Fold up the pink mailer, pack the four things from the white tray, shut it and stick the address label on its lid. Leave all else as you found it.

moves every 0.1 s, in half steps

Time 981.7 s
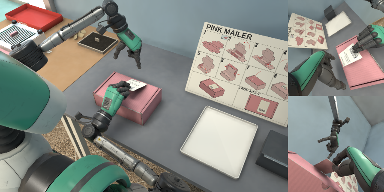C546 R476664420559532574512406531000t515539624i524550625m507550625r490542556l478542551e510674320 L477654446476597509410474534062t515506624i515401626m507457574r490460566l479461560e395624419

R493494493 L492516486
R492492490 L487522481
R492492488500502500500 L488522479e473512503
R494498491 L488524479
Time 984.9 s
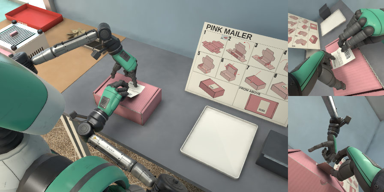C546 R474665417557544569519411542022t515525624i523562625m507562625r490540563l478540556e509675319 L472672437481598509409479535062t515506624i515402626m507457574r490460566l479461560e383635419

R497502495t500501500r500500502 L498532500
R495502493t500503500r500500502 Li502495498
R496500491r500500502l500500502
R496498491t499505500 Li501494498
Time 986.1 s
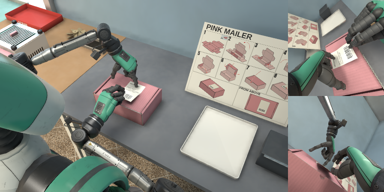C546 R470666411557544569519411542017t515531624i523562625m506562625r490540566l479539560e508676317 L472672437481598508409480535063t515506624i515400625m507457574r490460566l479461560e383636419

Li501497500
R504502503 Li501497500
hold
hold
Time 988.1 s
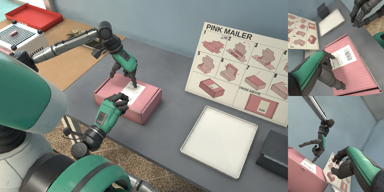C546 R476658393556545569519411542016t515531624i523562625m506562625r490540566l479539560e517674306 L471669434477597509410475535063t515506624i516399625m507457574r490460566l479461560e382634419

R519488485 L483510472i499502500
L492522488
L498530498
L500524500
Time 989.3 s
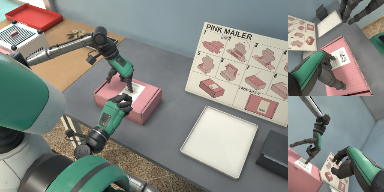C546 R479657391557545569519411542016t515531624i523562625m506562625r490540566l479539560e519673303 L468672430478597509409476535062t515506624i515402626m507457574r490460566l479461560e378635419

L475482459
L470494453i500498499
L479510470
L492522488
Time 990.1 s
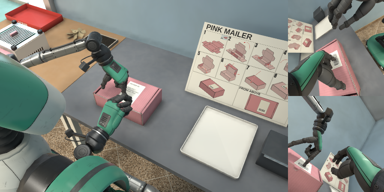C546 R478656390557544569519411542016t515531624i523562625m506562625r490540566l479539560e519673303 L463672422478597509409477535060t515506624i515406627m507457574r490460566l479461560e372637418

Li500492497
L500518502i500491496
Li500490495
Li500488495
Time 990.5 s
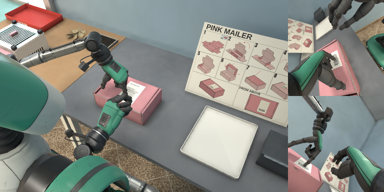C546 R478656390557544569519411542016t515531624i523562625m506562625r490540566l479539560e519673303 L463672422479597509409477535061t515506624i515404625m507457574r490460566l479461560e372637418

Li500489496
hold
Li500489498
R502500500
hold
Li500489498
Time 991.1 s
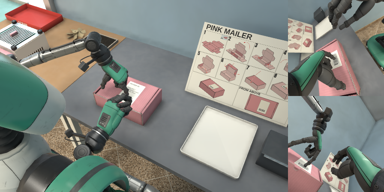C546 R478656390557544569519411542016t515531624i523562625m506562625r490540566l479539560e519673303 L463672422479597509409477535062t515506624i515402624m507457574r490460566l479461560e371637418

hold
R504500503t500496500i500504500m500504500
R506492499t500491500i500509500m500510500 L502512500
R511486498t500485500i500514500m500515500 L502508500i500488497
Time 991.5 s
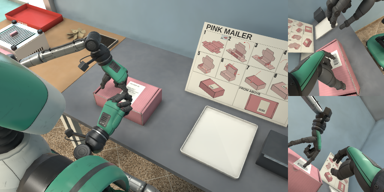C546 R478656390557544569518411542023t515528624i523566625m506566625r490540566l479539560e520673303 L463672422479597509409477535063t515506624i515400625m507457574r490460566l479461560e371637418

R513484496t500484500i500516500m500516500 L504502501
R513482494 L502496500i500494498
R511480494 L502492500i499500500
R509482494 L500484500i500503501
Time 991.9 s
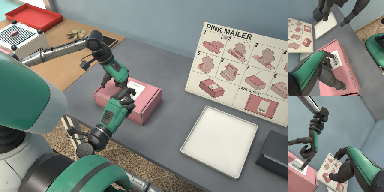C546 R481651389557545569519411542054t515512624i523581625m506582625r490540566l479539560e521671302 L463671422477597509410475535067t515506624i515391623m507457574r490460566l479461560e373636419

R509482494 L500466500i500505502
R509484494 L495450505i500506502
R507490495 L476438520498496498500i500506502e483470505
R502496498 L454436540497492493500i500505501
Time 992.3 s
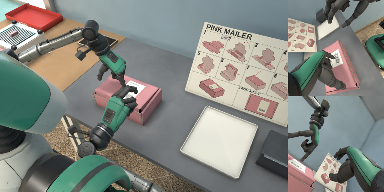C546 R483649388556545569519411542055t515512624i523582625m506582625r490540566l479539560e523670301 L460661425477597508409476533063t515506624i515398625m507457574r490460566l479461560e372632420

L434440556498490489500
L422450566496488489500
L419454570496488489500
L419456570496488487500
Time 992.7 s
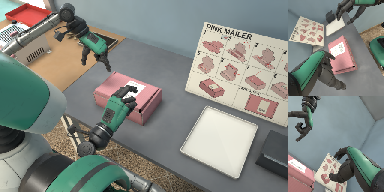C546 R483649388557545569519411542055t515512624i523582625m506582625r490540566l479539560e523670302 L447651437484599505405483527062t515506624i515401625m507457574r490460566l479461560e359629418

L419454570496486487500
L427458563498488489500
L456474538
L485492513500498500500
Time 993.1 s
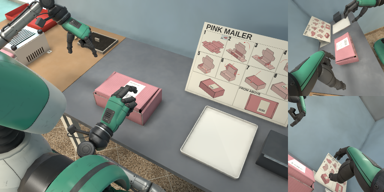C546 R483649388557545569519411542055t515512624i523582625m506582625r490540566l479539560e523670302 L433643449492600502402491520062t515506624i515401625m507457574r490460566l479461560e350627415

Le498494500
L502500498500500500500
hold
R498500500
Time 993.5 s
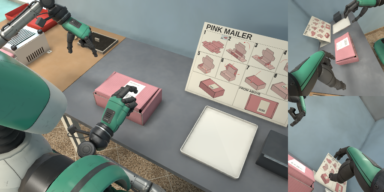C546 R483649388557545569519411542055t515512624i523582625m506582625r490540566l479539560e523670302 L433643449492600502402491519062t515506624i515401625m507457574r490460566l479461560e350626415

hold
hold
R498500498 L502500500
hold
hold
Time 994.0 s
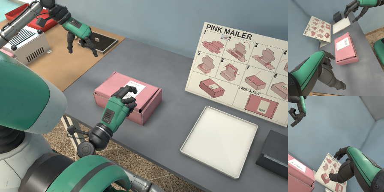C546 R482649388557545569519411542055t515512624i523582625m506582625r490540566l479539560e522671302 L433643449491600502402491520062t515506624i515401625m507457574r490460566l479461560e350626415

L505502493
L535512468501504504500
L565524439502510511500
L582528424504512513500
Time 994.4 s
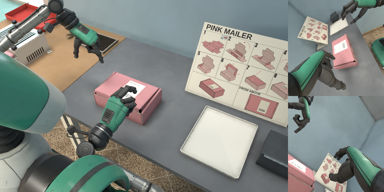C546 R482649388557545569519411542055t515512624i523582625m506582625r490540566l479539560e522671302 L442646441487599503404486524062t515506624i515401625m507457574r490460566l479461560e354627416

L584528423504512513500
L584528423504512513500e568504515
L580530424504514511500e573500514
L571536428504512509500
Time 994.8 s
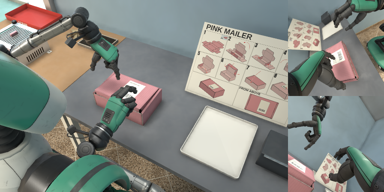C546 R482649388557545569519411542055t515512624i523582625m506582625r490540566l479539560e522670302 L458653425479597508408477532062t515506624i515401625m507457574r490460566l479461560e368628420

L555548435502510509500
L529552457
L505552476
R498498500 L496546491
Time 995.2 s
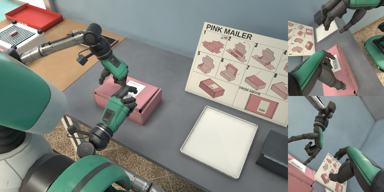C546 R483649388557545569519411542055t515512624i523582625m506582625r490540566l479539560e522671302 L463663417476597510410474535062t515506624i515401625m507457574r490460566l479461560e374632420

L496536497
L500532500500500500500
L500530500
L500528500
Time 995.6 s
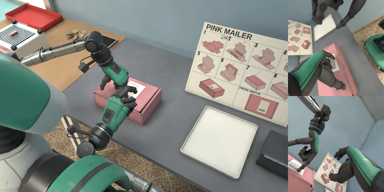C546 R483649388557545569519411542055t515512624i523582625m506582625r490540566l479539560e522671302 L463670417476597510410474535062t515506624i515401625m507457574r490460566l479461560e373635419

L498528500
L498526500
L500524502
L500532502
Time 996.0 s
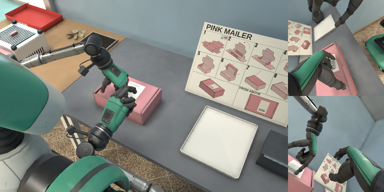C546 R482648387557544569519411542055t515512624i523582625m506582625r490540566l479539560e522671302 L464672417479597509409477535061t515506624i515403625m507457574r490460566l479461560e372637419

L497536504
L497536504
Li501496500
hold
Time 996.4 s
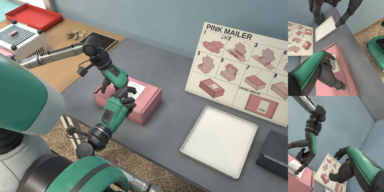C546 R482649387557544569518411542055t515512624i523582625m506582625r490540566l479539560e522671302 L464673416482598508409480535061t515506624i515404626m507457574r490460566l479461560e371638418

Li501494499
Li501493498
hold
Li501492498
hold
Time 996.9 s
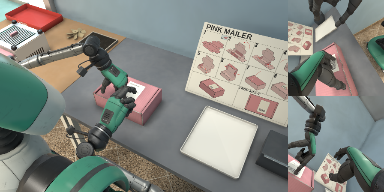C546 R482649387557544569518411542055t515512624i523582625m506582625r490540566l479539560e522671302 L464673417482598508409480535060t515506624i515405627m507457574r490460566l479461560e370638418

Li501491497
Li501491497
Li501490496
L500528500i501490496
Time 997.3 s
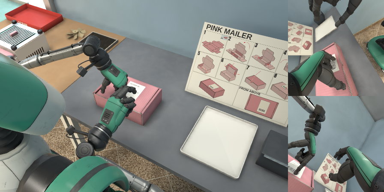C546 R482648387557544569518411542055t515512624i523582625m506582625r490540566l479539560e522671302 L464673417482598508409480535061t515506624i515404626m507457574r490460566l479461560e370638418

L500522500i501489495
L500518500
L500514500i501489494
L500508500i501490496
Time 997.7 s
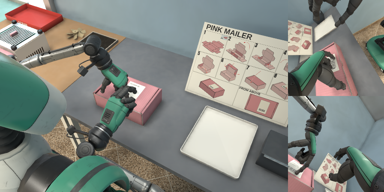C546 R482649388557545569519411542055t515512624i523582625m506582625r490540566l479539560e522671302 L463673417479597509409478535063t515506624i515400623m507457574r490460566l479461560e371638418

L500502500
L500498500i500494499
L500494500i500496500
L502490498i500499501
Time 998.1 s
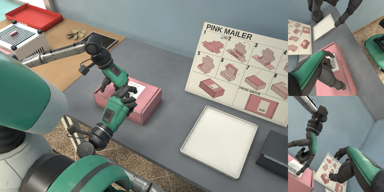C546 R483649388557545569519411542055t515512624i523582625m506582625r490540566l479539560e523671302 L463672417476597509410475535066t515506624i516392622m507457574r490460566l479461560e372637419

L502488498i500502502e504486503
L500482500i499507503
L498474500i499508503
L500456500
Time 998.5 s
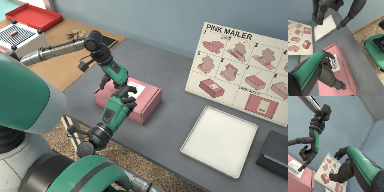C546 R482649388557545569519411542055t515512624i523582625m506582625r490540566l479539560e522670302 L463667417476597510410474535063t515506624i515399625m507457574r490460566l479461560e373634419

L500444500
L500460500
hold
hold
L500500500
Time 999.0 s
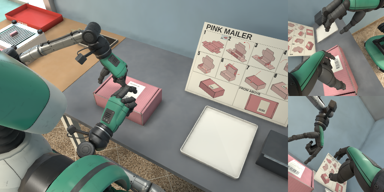C546 R482649388557545569519411542055t515512624i523582625m506582625r490540566l479539560e522670302 L463661417476597510410474535062t515506624i515401625m507457574r490460566l479461560e374632420

L497494504
L482464519498498498500
L462436537497494493500
L440440560498490489500
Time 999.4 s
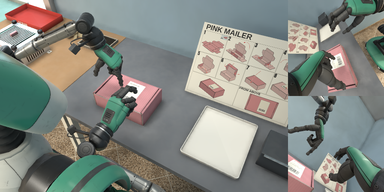C546 R483649388557545569519411542055t515512624i523582625m506582625r490540566l479539560e522670302 L458652422479597508408477533062t515506624i515401625m507457574r490460566l479461560e371629420

R498500500 L422460576496488489500
L416472588496486489500
L416474588496486487500e428488482
L416474586496486487500e436486482
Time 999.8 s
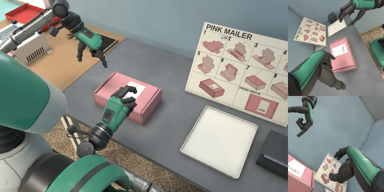C546 R482649388557545569519411542055t515512624i523582625m506582625r490540566l479539560e522671302 L441646440487599503404487524062t515506624i515401625m507457574r490460566l479461560e356627417

L421474580498488489500e450488482
L449484551499492494500
L482494519
L500500500500500500500
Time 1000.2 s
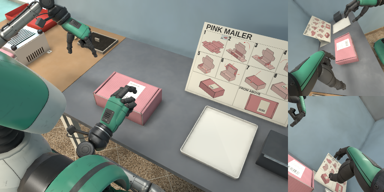C546 R482649388557545569519411542055t515512624i523582625m506582625r490540566l479539560e522670301 L433643449492600502402491519062t515506624i515401625m507457574r490460566l479461560e349626415

hold
hold
hold
hold
hold
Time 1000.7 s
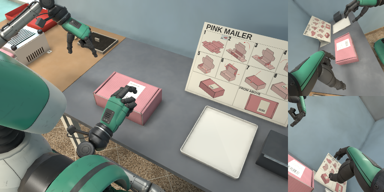C546 R482649388557545569519411542055t515512624i523582625m506582625r490540566l479539560e522670302 L433643449492600502402491519062t515506624i515401625m507457574r490460566l479461560e349626415

hold
hold
hold
hold
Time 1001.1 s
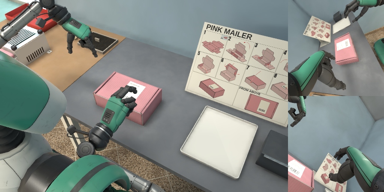C546 R482649388557545569519411542055t515512624i523582625m506582625r490540566l479539560e522670302 L433643449492600502402491519062t515506624i515401625m507457574r490460566l479461560e349626415

hold
hold
hold
hold
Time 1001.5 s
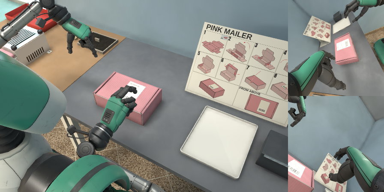C546 R482649388557545569519411542055t515512624i523582625m506582625r490540566l479539560e522670302 L433643449492600502402491519062t515506624i515401625m507457574r490460566l479461560e349626415

done
